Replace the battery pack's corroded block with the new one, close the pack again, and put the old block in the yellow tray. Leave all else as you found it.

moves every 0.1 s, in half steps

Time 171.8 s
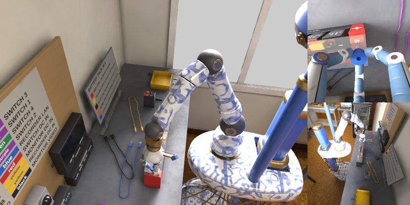C542 R507733395500600500420500440025t500480646i518510646m483512646e557622437

R500498502500614502500
R500496502500616502500
R500496502502616500500m514486491
R500496502502616500500
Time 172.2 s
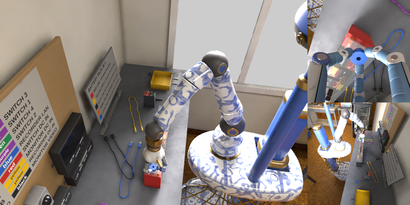C542 R507733395500600500403500523025t500480646i518510646m483511646e560620431

R500496502500616502500
R500496502500616502500
R500496502500614500500e504498491
R500496502500616500500
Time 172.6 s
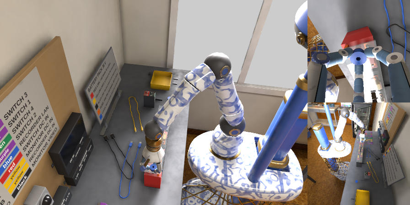C542 R506733395500600500454500589025t500480646i518510646m482510646e561620428

R500496502502618502500
R502496502502616502500
R502496502500614502500
R500496502500600500500
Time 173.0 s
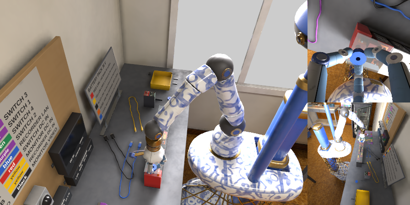C542 R506733395500600500538500592025t500479646i517510646m482510646e563619424

R500496500500584500500
R500496500502550500500
hold
R500496500500502500500t500511495i490493494m510490494
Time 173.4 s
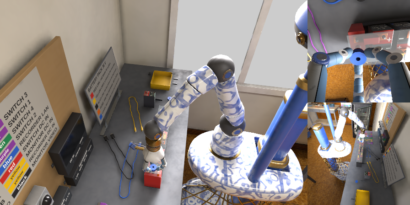C542 R507733395501600500571499570025t500480646i517510646m482510646e563619423

hold
R500496500500498500500t500508497i492494496m507493496
R500496500500490500500t500503499i497498499m503497499
R500496500500478500500t500499500i500501500m500501500
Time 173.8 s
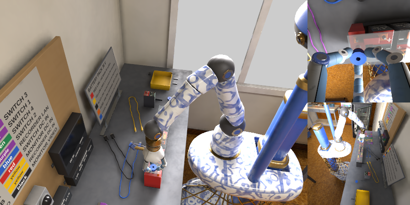C542 R506733395500600500569500572027t500479647i518511646m481510646e563619423

R500498500500464500500t500499500i501500500m500501500
R500498500500448500500t500498499i501500499m499501499
R500498502500422500500i502500499m499501499
R502500502500398500500t500497500i503501500m497502500
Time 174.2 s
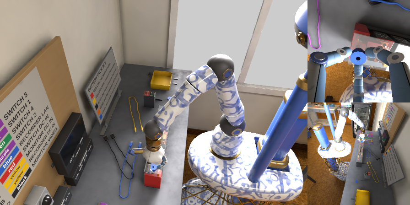C542 R506733395500600500534500594031t500476646i519511646m479511646e563619424

R502500500500390498500e492502520
R500500500500388498500t500498500i502501500m499501500
R498500500500386498500
R500500500500386498500i501501500
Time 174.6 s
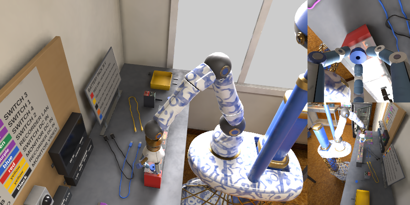C542 R507733395500600501453500588036t500474646i521512646m477513646e561620428

R500500500498386500500
R500500502498388498500
R500500500500388498500
R500500498500388500500
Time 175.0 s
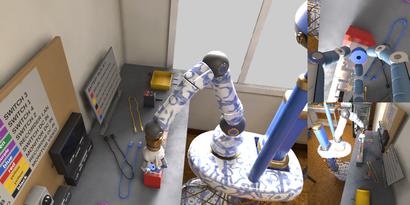C542 R506733395500600500403500523036t500474646i522513646m478513646e560620431

R500500500500386500500i501500500e489506527
R500500502500388498500
R498500502500388498500
R500500498500388498500
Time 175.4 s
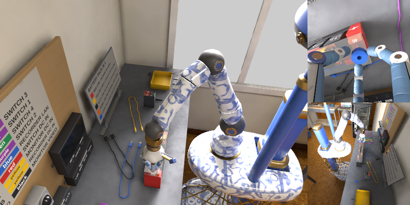C542 R506733395500600500419500442037t500474646i523513646m478513646e557622437

R502500498500388500500
R500500500500386500500e482514534
R500500502500388498500
R500500500500388498500
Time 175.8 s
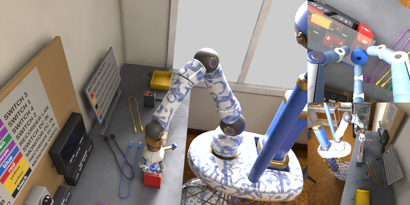C542 R506733395500600500489500401037t500474646i523513646m478513646e554625443

R500500500500386498500
R500500500500388498500
R500500500500388500500e474530544
R500500500498388500500
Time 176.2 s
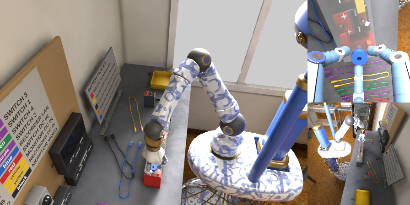C542 R506733395500600500568500427037t500474646i523513646m478513646e549630452

R500500500500388498500
R500500498500390498500
R502500498500402500500
R502500500500418500500
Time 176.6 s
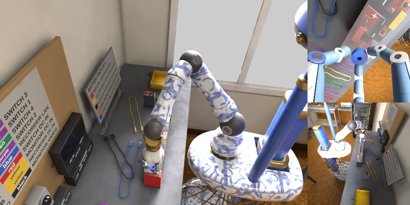C542 R506733395500600500600500497037t500474646i523513646m478513646e543637460

R500500500500452500500
hold
R500500500500498500500
hold
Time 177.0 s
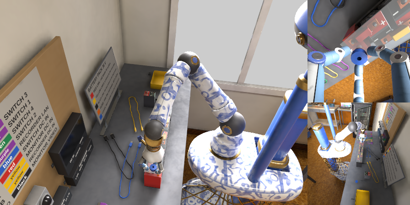C542 R506733395500600500598500519037t500474646i523513646m478513646e542639462

hold
R500500500500504500500t500502500i499499500m502499500
R500500502500508500500t500504500i497498500m504498500
R500500502500518500500
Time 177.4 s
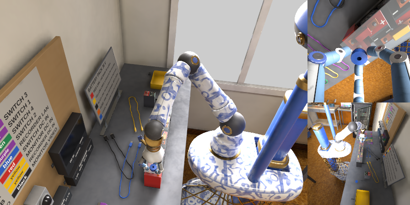C542 R506733395500600500599500517034t500475646i522512646m479512646e542639462

R500500500500536500500t500504500i497498500m504498500
R502500500500568500500t500504500i496498500m499500500
R500498500500598500500t500504500i500501500m499500500e523468471
R500498500500612502500t500502499i496499499m505496498
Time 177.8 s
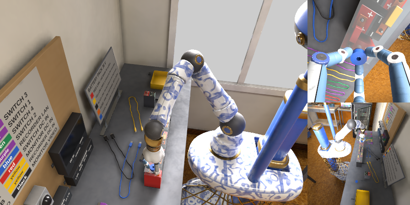C542 R507733395500600500595500469029t500479647i520511647m480512647e545634457

R500500500500616502500t500508496i490495495m514491494
R502500500500618500500t500513493i482490490m519489490
R502498502500616500500t500514493i482490490
R502498502500616500500e523476463
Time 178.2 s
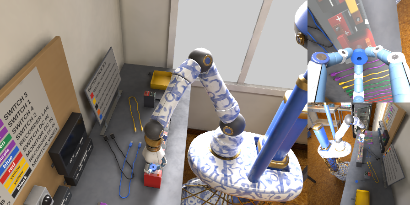C542 R506733395500600500537500407025t500480646i519510645m483510646e551627448

R502498500500616500500
R500496500502616500500
R502496500502614502500
R502498500500616502500
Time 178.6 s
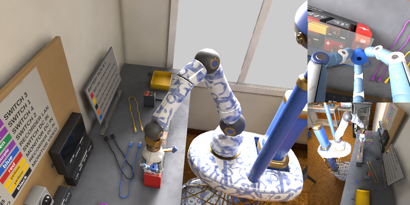C542 R506733395500600500453500412025t500480646i519510645m483510646e556623439

R500496500500618502500
R500496500500616500500
R500496500500616500500e511494482
R500496500500616502500
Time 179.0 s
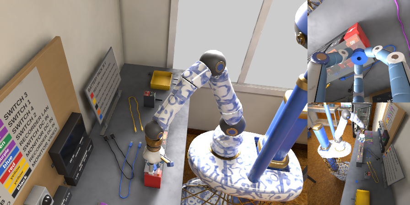C542 R507733395500600500402500480025t500480646i519510645m483510646e559621434

R500496500500616502500
R500496500500616502500
R498496500500614500500
R498496500500616500500
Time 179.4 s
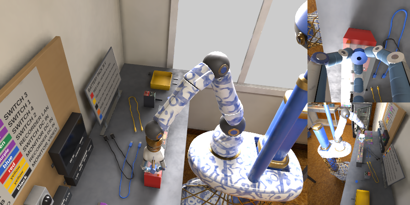C542 R507733395500600500421500562025t500480646i519509645m483509646e561620429

R498496500502616502500
R498496500502616502500i483490491m517492491
R498496500500616502500
R498496502500616502500
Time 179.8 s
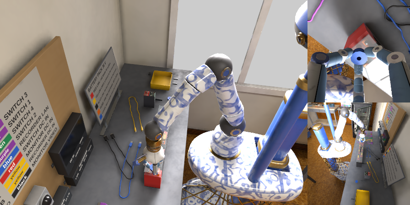C542 R507733395500600500496500600025t500480646i519509645m483509646e562620425

R498496502500614502500
R498496502500602502500e503498495
R498496502502582500500
R498496502502548500500
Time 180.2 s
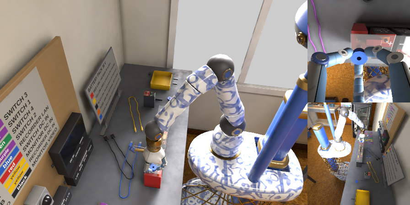C542 R507733395500600500565500576025t500480646i519509646m483510646e563619423

hold
R499496504500502500500
hold
R500500500500500500500
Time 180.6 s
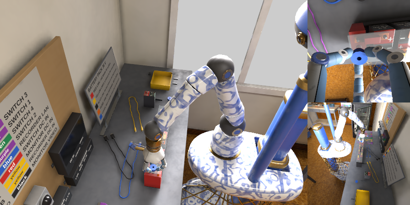C542 R507733395500600500571500570025t500480646i519509646m483510646e563619423

hold
hold
hold
R499496504500488500500t500511495i486491493m514493493
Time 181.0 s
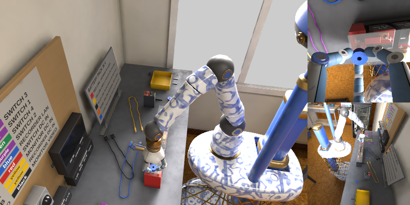C542 R507733395500600500571500571025t500480646i519509646m483510646e563619423

R499496504500478500500t500505498i494496497m506497497
R499496504500464500500t500499500i501500500m500501500
R499496504500446500500m500501500
R500498502500420500500t500499500i502500500m500502500
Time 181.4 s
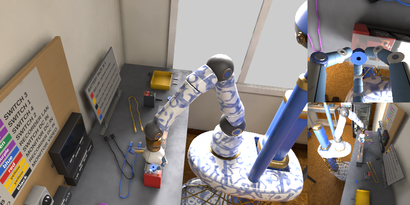C542 R506733395500600500543500590029t500478646i520510646m479510647e563619424

R500498502500398500500t500498500i503501500m500502500
R500500500500388498500m500502499
R500500500500386498500t500499499m500501499
R500500500500386498500
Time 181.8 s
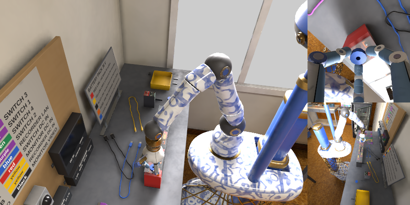C542 R506733395500600500463500593033t500476646i522511646m480512646e562620426

R502500500500386500500
R500500500500386500500t500499500m498501500e492504522
R500500500500388498500t500499501i500501500m498501501
R500500500500390498500t500498501m498501501
